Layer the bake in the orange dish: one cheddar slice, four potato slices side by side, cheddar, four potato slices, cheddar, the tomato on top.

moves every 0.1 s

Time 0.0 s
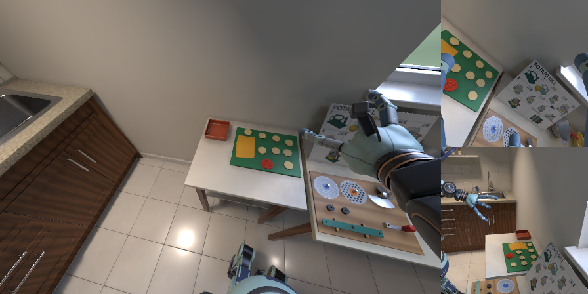C555 R571565307523547585596477487142t500418647i571541647m429541647e542511171

hold
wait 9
B501502502
B502506506
B504511511
B507517517
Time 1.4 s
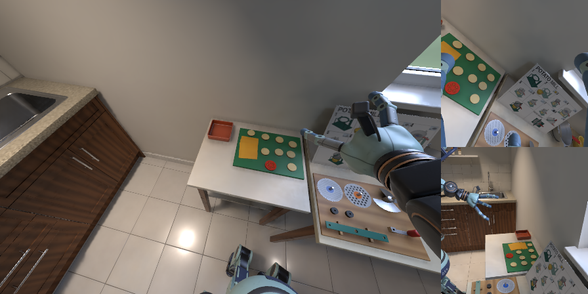C555 R571565307523547586596477487142t500418647i571541647m429541647e542511171

B509523522
B510528526
B511531530
B512533533
B513535535
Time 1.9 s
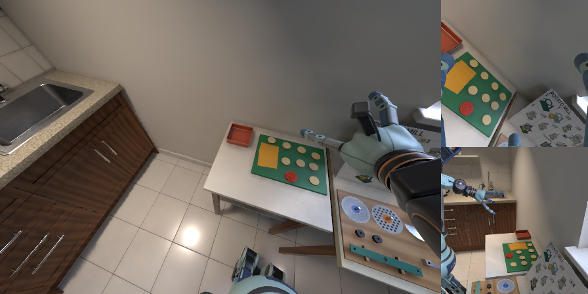C555 R571565307523547585596477487142t500418647i571541647m429541647e542511170

B514536535
B514537535
B513535534
B511533532
B511531530
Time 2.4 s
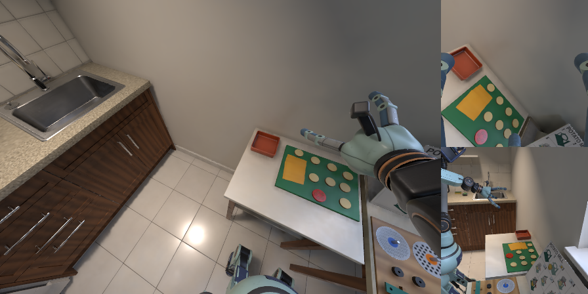C555 R571565307523547585596477487142t500418647i571541647m429541647e542511170

B510527527
B508522522
B506517517
B505512511
B503506506
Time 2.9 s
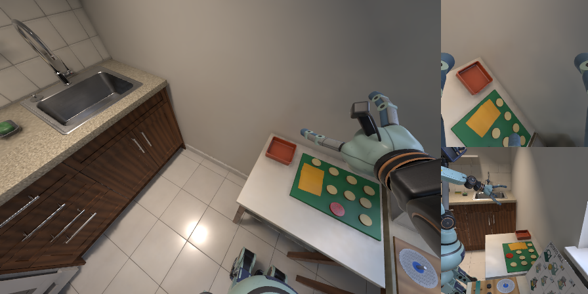C555 R571565307523547585596477487142t500418647i571541647m429541647e542511171

hold
hold
hold
hold
hold
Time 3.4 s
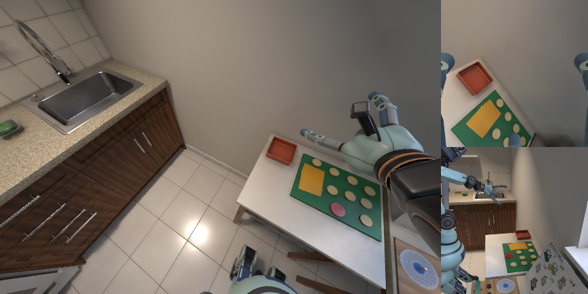C555 R571565307523547585596477487142t500418647i571541647m429541647e542511171

hold
hold
R506503502497500497500t500507500i494497500m506497500
R512507504493500493500t500512500i490494500m510494500
R518511506489500490500t500511500i490494500m510494500
R522514507487499489500t500509499i491495499m509495499
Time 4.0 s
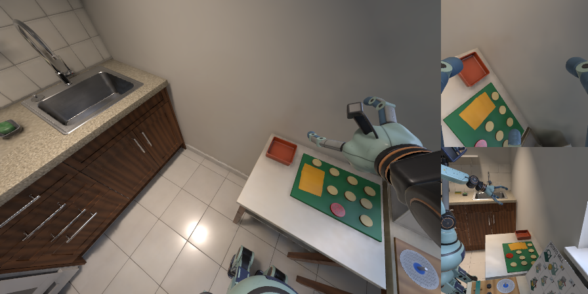C555 R576568308527552581594467490125t500429647i561535647m439535647e542510176

R526518507483497487500t500506500i491495500m509495500
R528521506480496487500t500505500i490495500m510495500
R529525505478494487500t500505500i490494500m510494500
R528527504477492488500t500507500i490494500m510494500
R528531502474490489500t500508500i490494500m510494500
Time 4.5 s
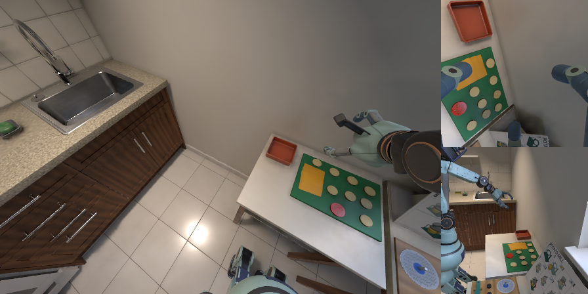C555 R590581311534572561584447515097t500439647i547527647m453527647e544505195

R526532501474487492500t500508500i490494498m510494498
R523533500474484495500t500508500i490494494m510494494
R520533499475483497500t500509500i490494490m510494490
R517533498477482500500t500509500i489494488m511494488
R514532498479481503500t500512494i490494492m510494492
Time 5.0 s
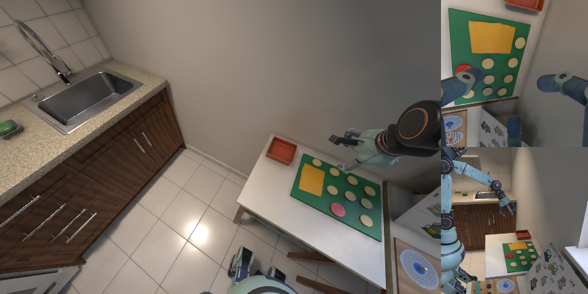C555 R602599309527591531568459561062t500453647i530517637m470517637e551506218

R511529498482481505500t500512490i491495496m509495496
R509527497484481506500t500512488i498499499m502499499
R507523498488483506500t500511491i497498499m503498499
R505520499491484507500t500509495
R504516499493487506500t500506499
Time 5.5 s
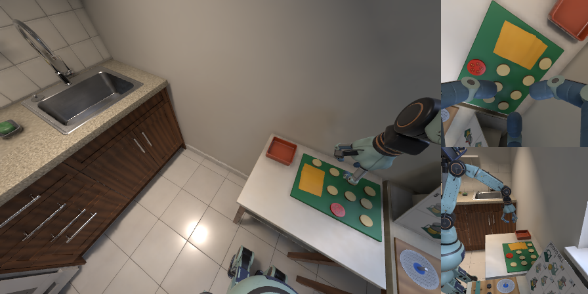C555 R606613308509599512546485588037t500472633i522513633m478513633e561511234

R502512499495491505500t500498503i497498499m503498499
R501505499498496502500t500501500i489494494m511494494
Rt500503499i499500500m501500500
R500500500500500500500
Ri505503503m495503503
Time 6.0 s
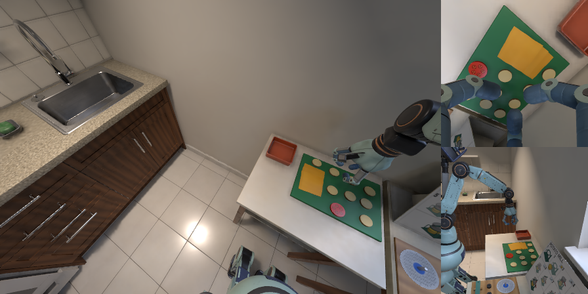C555 R606616308504600508539491592029t500475633i518511631m482511631e563513238

hold
R500503499e500503500
R499509499e500509500
R499515499e499517499
R499519499e499522499
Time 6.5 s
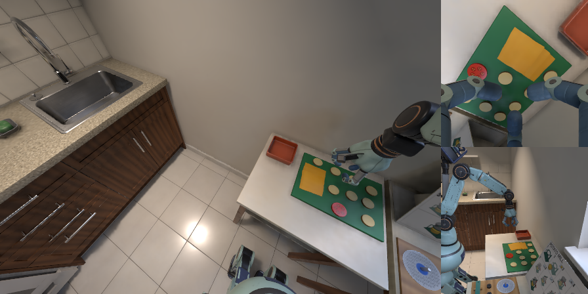C555 R606617307503600508539491592032t500476633i521512633m479512633e563513237

R500523500e500523500
R500526501e501523502
R501526501e501523502
R500522500e500522501
R500520500e500521500
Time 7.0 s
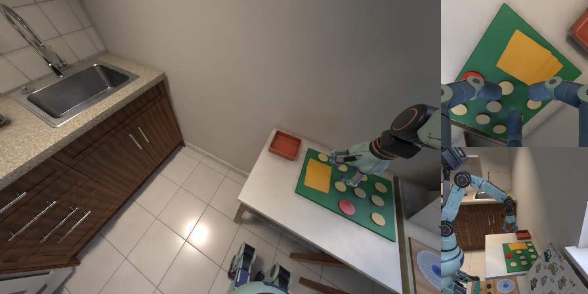C555 R606618307503600508539491592032t500476633i521512633m479512633e563514237

R500520500e500520501
R501520501e501520501
R501519501e501520501
R500520500e500520501
R500521500e500521501
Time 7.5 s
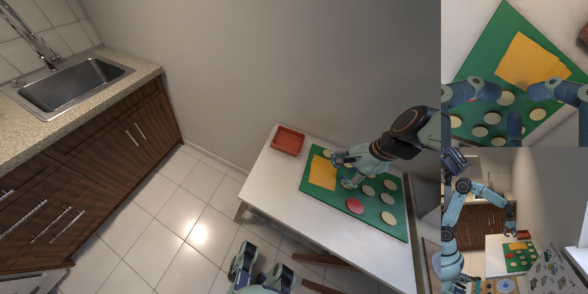C555 R605619306503600508539491592032t500476633i521512633m479512633e563514236

R500522500e501521501
R500521500e500521501
R500521500e500522501
R500521500e500522501
R500520500e500521500
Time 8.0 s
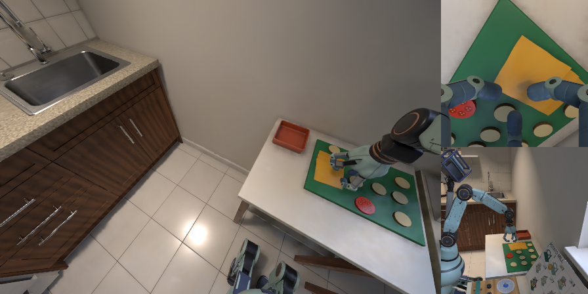C555 R604618303503600508539491592032t500476633i521512633m479512633e561514234

R500517500e499520499
R500510500e498517497
R500504500
hold
R500500500
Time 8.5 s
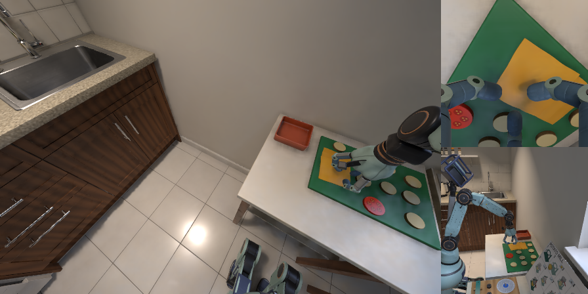C555 R602615301504600508539491592032t500476633i521512633m479512633e559512231

hold
hold
R498506501
R495511502499499500500
R493515502
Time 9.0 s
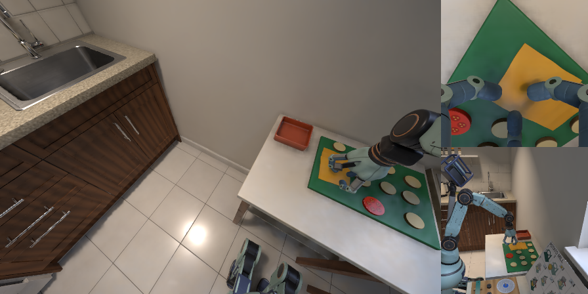C555 R601618301503600507538492592032t500476633i521512633m479512633e560512232

R493517502
R494516502
R496514501499499501500
R498511500
R500508500500500500500
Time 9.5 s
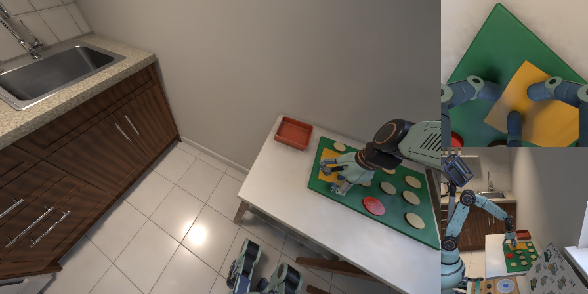C555 R599625302503600506537493592032t500476633i521512633m479512633e561514235

R500504500
R500502500
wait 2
R500502500t500513500i490494501m510494501
hold
R500503499500500500500t500505500i495497500m505497500
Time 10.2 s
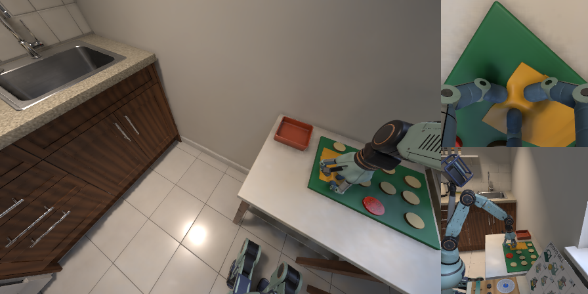C555 R599626302503600507538492592018t500485633i516509634m484509634e561514236

Rt500501498i496498497m505497497
Rt500504496i493497495m508495495
Rt500506496i492496495m509494495
R499502500499500501500
Rt500503499m505497497
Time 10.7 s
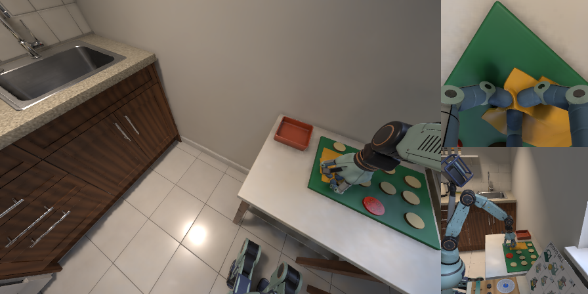C555 R599626302503600507538492592008t500488630i510506630m490506630e561514236

hold
R500501499499500500500t500503499m504498498
Ri495498498
hold
Ri495497498m505497498
Rt500503499
hold
R500502500t500504498
R500501500
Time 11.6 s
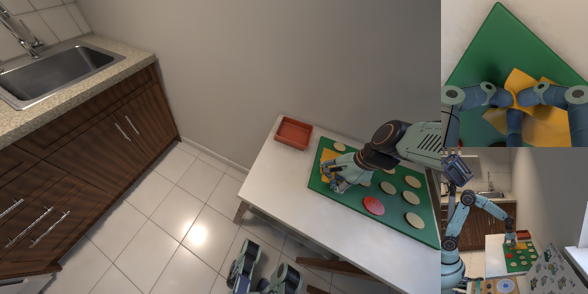C555 R599626302503600506537493592007t500489631i510506631m490506631e562514236

R501498501t500503498i496498498m504498498
R501494502500501500500t500502499m503498499
R501489503503501498500i497498499
R501483503507501496500
R501475504513501493500
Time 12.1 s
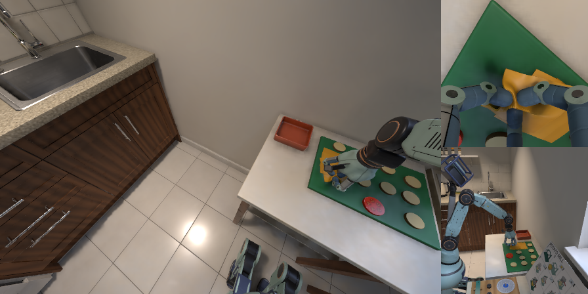C555 R599622303506599511538488592007t500489632i510506631m490506631e559513233

R502468505518502490500
R502462507521503489500
R501460509523503489500t500502499
R497464517522502491500
R491468526520502495500m502499499
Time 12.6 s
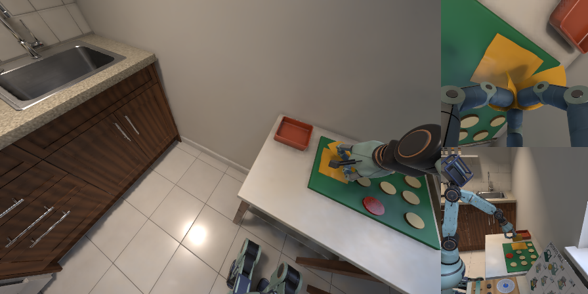C555 R600602310525585546536448577006t500489632i510506632m491506631e549506214

R485480536513502501500
R480489544507501506500
R477497549498501510500
R475500551489502513500
R475501552480503514500
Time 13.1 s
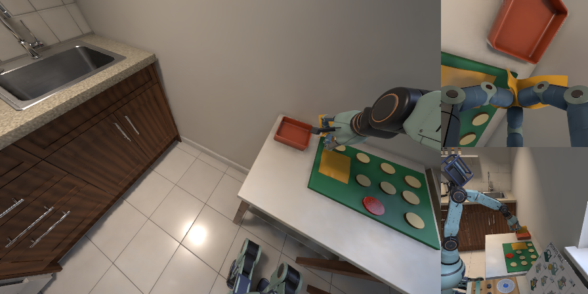C555 R591596330519584551544446572006t500489631i510506632m491506632e554509226

R477501550475503513500
R480501543474503511500
R484501535476502508500
R489500524481501505500
R493500515486501503500
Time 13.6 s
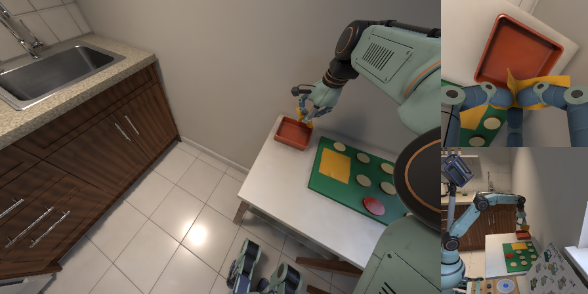C555 R579597352502600507555494583006t500489632i510506632m491506632e559532263

R497499507492501502500
hold
hold
hold
R500500501
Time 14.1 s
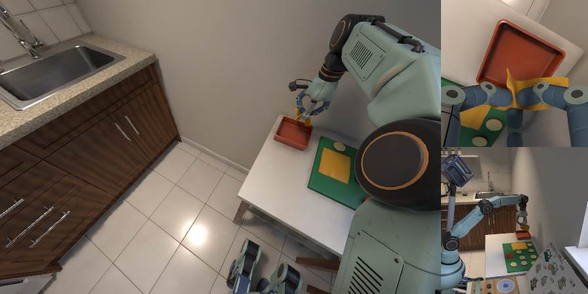C555 R578597354500600499555501583006t500489632i510506632m491506632e560539270

hold
R500500500
hold
hold
hold
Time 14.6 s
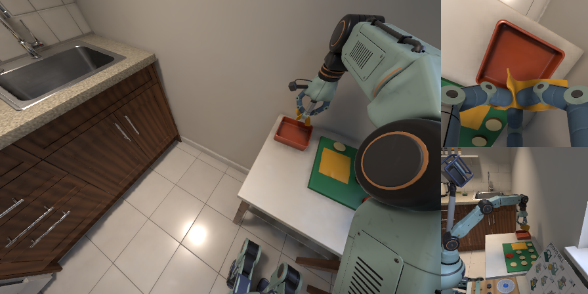C555 R578597354500600500555500583006t500489632i510506632m491506632e560539270

hold
hold
hold
hold
R500505499
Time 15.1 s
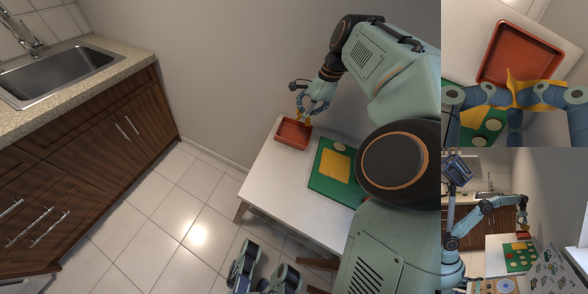C555 R578597354500600500555500583006t500489632i510506632m491506632e560539270

R499512498
R499521497
R498528496500499500500
R498530496
R498528496
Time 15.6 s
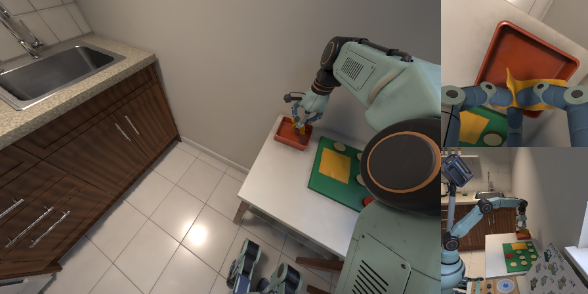C555 R577607353500600499555501584006t500489632i510506632m491506632e560537268

R498526496
R498522496
R499517497
R499512498
R499507498
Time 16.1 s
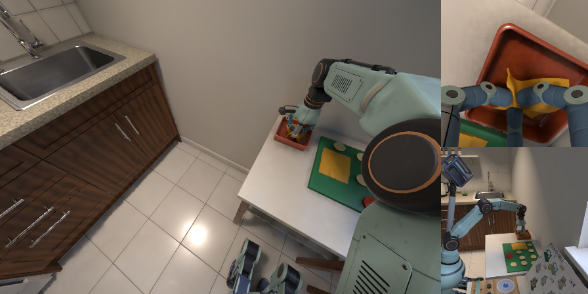C555 R576619351500600499555501584006t500489632i510506632m491506632e560537268

hold
R500500500
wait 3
Rt500497501i502501500m497501500
Rt500487501i511506501m488506501
Rt500481501i517510501m483509501
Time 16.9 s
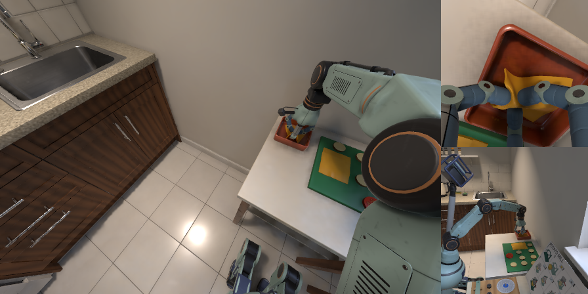C555 R576620351500600500555500584015t500484633i513507632m487508632e560537268

Rt500483500m485508500
Rm491505500
Rt500497500
hold
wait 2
R500499500
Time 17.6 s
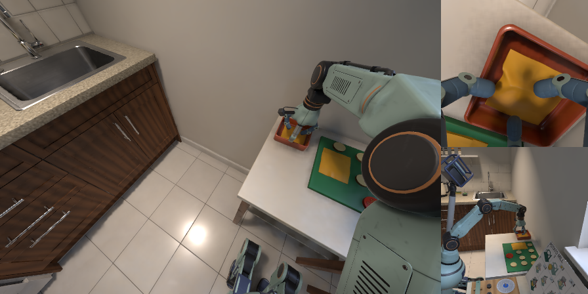C555 R576620351500600500555500584048t500468633i527516633m472516633e560537268

hold
R500498500
R500494500
R501489500501500500500
R505480497505500499500
